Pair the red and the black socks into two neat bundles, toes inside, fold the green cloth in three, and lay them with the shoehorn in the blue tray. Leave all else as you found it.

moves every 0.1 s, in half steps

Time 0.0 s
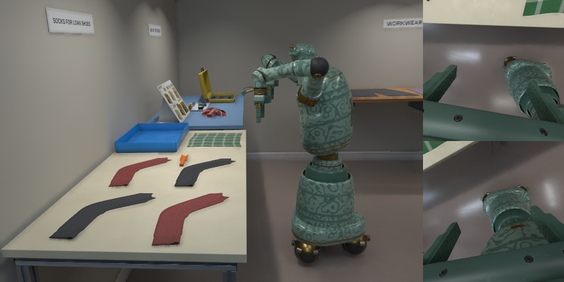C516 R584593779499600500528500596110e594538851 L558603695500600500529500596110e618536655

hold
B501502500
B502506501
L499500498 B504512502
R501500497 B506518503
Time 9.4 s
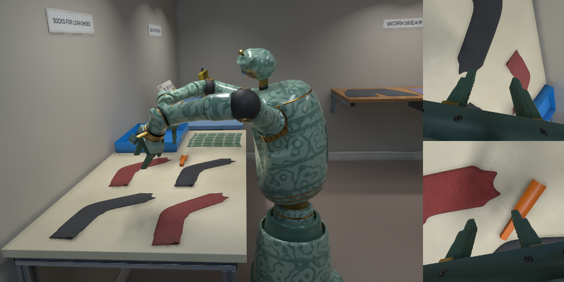C516 R442622663500600500579500561055e494560713 L433603548454579540454440566054e523547491

L527486497561474505500e565554458
L520486502561476505500e555572461
L512490503558480504500e542592467
L503498507553490502500e524614475
L494504518546502502500e503628488
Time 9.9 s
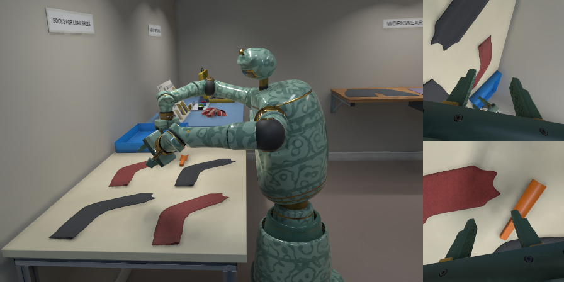C516 R442622663500600500579500561055e494560713 L437599548440545567447416509054e536569482

L488512529536512502500e480634504
L483518548528522504500e458630520
L481514573521530504500e437618535
L482522592515534505500e421602550
L483528609504540505500
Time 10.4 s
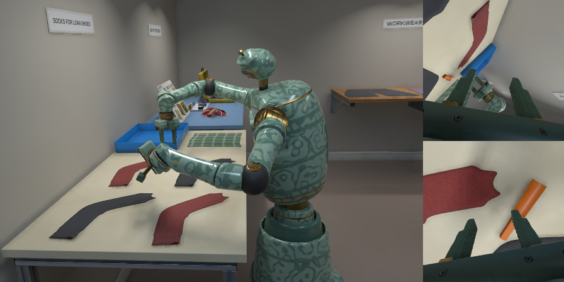C516 R442622663500600500579500561055e494560713 L434603561453525585449414498054e524601488

L488540620489542505500
L491550617474540505500
L491558603461536506500e408498565
L490562585453532507500e415476560
L489560566446528510500e423466560
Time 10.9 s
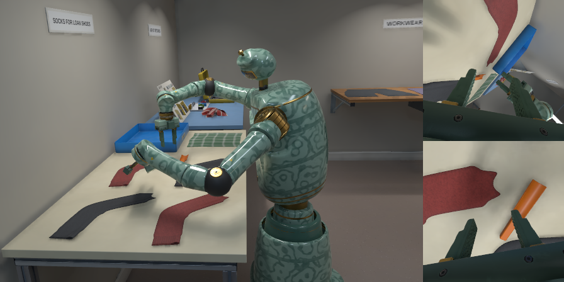C516 R442622664500600500579500561055e494560713 L431616591485542590458415533054e498607508

L485554547442524511500e430458560
L480544530441520514500e437452557
L474532515442518516500e443446556
L468518502442514518500e453442552
L466508492443512520500e461442551
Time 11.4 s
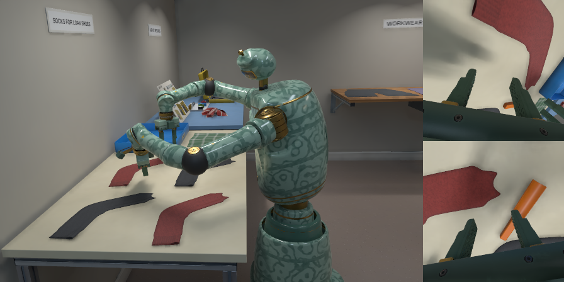C516 R442622663500600500579500561055e494560713 L424629601493584554482446582054e482595524

L463496483448508520500e467446546
L461486480452506520500e474448541
L464480476456504519500e481452536
L466474475462502518500e485456532
L471472477468500516500e490462528
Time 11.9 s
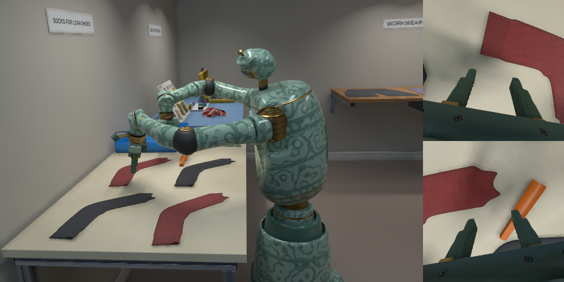C516 R442622663500600500579500561055e494560713 L414626596478596515494483598054e476581535

L476472480473500513500e492468523
L482476484479500511500e494476518
L486482488484500509500e497484512
L493488494e499490507
L499496498
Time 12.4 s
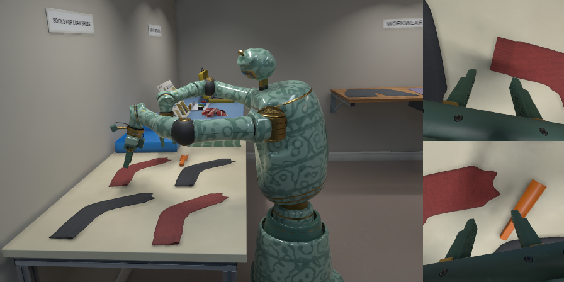C516 R442622663500600500579500561055e494560713 L409621593469595499495500600054e474575539

hold
hold
hold
R493520509499502503500 L488520503
R484542520499504503497 L472544505503500501497
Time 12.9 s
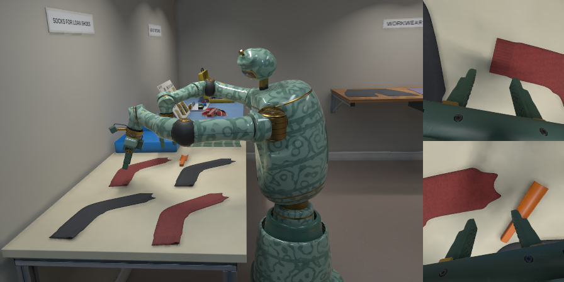C516 R442624664499600499579501561055e494561714 L408622593469595499495499600054e474576540

R476562530497504503500 L459566506504500500500
R474568531496504506500 L457572505505500502500
R482568525 L465572504
R489558515498502505500 L477562503503502503500
R494544507 L489548500
